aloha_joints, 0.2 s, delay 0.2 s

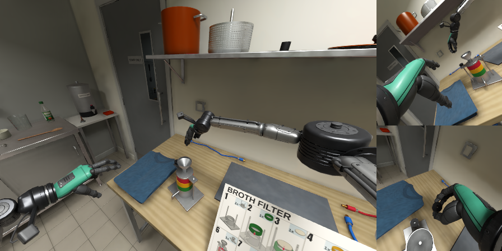R joints 90 31 -98 76 63 -49 77, 648 -77 295, 8 34 -94, 98 -20 1, 22, tips 15 27 124, 24 64 125, 6 64 125, -10 43 56, -22 42 51. L joints -6 21 22 114 88 -65 -57, 449 247 285, 48 -47 -74, -52 53 -67, 96, tips 15 12 123, 24 -105 124, 6 -106 125, -10 -40 66, -21 -39 60. Torso joints 444. Base. Camera 92 -14 683, 88 -11 -46, -12 -99 0
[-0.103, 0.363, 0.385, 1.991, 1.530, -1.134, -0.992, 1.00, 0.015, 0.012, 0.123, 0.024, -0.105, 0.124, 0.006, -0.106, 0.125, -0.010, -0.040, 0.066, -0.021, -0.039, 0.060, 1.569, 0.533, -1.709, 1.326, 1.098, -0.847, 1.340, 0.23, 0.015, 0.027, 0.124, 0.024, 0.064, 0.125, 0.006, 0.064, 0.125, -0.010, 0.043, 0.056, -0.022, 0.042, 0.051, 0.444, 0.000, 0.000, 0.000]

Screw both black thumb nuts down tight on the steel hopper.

[-0.100, 0.364, 0.386, 1.983, 1.534, -1.136, -0.996, 1.00, 0.015, 0.012, 0.123, 0.023, -0.106, 0.124, 0.006, -0.106, 0.125, -0.010, -0.040, 0.066, -0.021, -0.039, 0.060, 1.569, 0.526, -1.709, 1.319, 1.099, -0.849, 1.339, 0.07, 0.016, 0.042, 0.120, 0.023, 0.055, 0.123, 0.006, 0.059, 0.123, -0.010, 0.043, 0.056, -0.021, 0.042, 0.051, 0.444, 0.004, 0.064, -0.156]
